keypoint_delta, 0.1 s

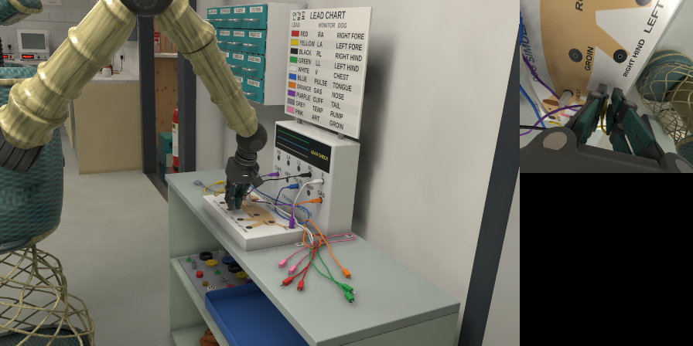R -59 488 1332, -21 92 32, -90 -6 -43, 11. Base. Camera 1328, 1 29 96, 100 -4 0

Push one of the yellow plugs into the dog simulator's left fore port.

R500506500491500495510501504 B500500500
